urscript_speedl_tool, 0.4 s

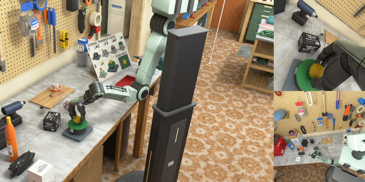R -229 1020 1404, 0 100 0, -75 0 66, 43, tips 19 25 149, 31 86 150, 8 87 150, -13 49 80. Base. Camera 1128, 5 50 86, 100 -10 0

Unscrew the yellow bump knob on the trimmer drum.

speedl(in_tool([0.001, 0.000, 0.000, 0.00, 0.01, -1.27]), a=5)
rq_move(200)
set_thumb([0.002, 0.034, -0.008])
set_index([-0.002, -0.020, -0.005])
set_middle([0.000, -0.016, -0.005])
set_ring([0.000, 0.000, -0.011])
set_base([0.000, 0.000, 0.000])
